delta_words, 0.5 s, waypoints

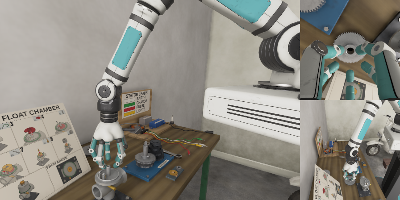R -130 332 585, 0 100 0, -79 0 -61, 46, tips 0 -31 146, 30 -10 146, 18 25 146, -18 25 146, -30 -10 146. Base. Camera 400, 1 18 98, 100 -4 0

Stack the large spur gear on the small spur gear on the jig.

R right 1 down 44 near 1 tipaway 0 open 1t500501500i499500500m499499500r501499500l501501500
